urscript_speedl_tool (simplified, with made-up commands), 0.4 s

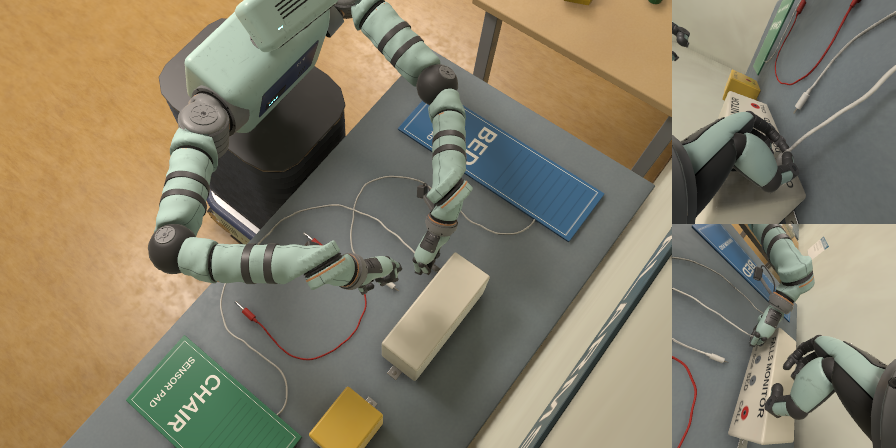R 8 1294 426, 8 98 -18, 91 0 42, 13, tips 14 21 91, 14 58 92, 5 36 63. L 118 1442 515, 20 97 -14, 59 -1 80, 0, tips 15 -31 90, 16 -44 92, 5 -38 53. Base. Camera 2280, -6 92 40, 100 6 0

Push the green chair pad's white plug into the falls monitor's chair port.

right: speedl(in_tool([0.001, 0.000, -0.001, 0.00, 0.00, 0.00]), a=5)
right: rq_move(212)
right: set_thumb([0.000, 0.000, 0.000])
right: set_index([0.000, 0.000, 0.000])
right: set_middle([0.000, 0.000, 0.000])
left: speedl(in_tool([0.001, 0.000, -0.001, 0.00, 0.00, 0.00]), a=5)
left: rq_move(232)
left: set_thumb([-0.006, 0.058, 0.025])
left: set_index([-0.013, -0.069, 0.026])
left: set_middle([0.000, 0.003, 0.015])
set_base([0.000, 0.000, 0.000])
